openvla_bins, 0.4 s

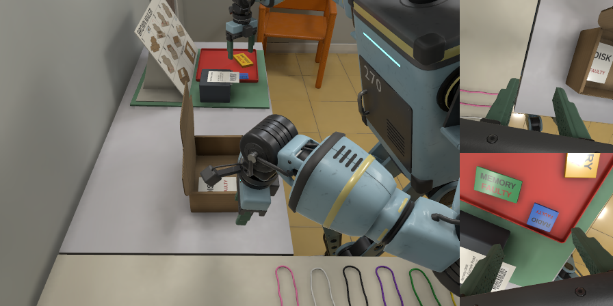R 41 -383 1321, -1 74 67, 80 -40 45, 86. L 23 111 698, -18 61 77, -2 -79 61, 44. Base. Camera 733, 1 -74 -67

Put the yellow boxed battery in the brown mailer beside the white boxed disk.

137 72 197 128 149 148 200 128 128 128 128 128 128 102 128 128 128
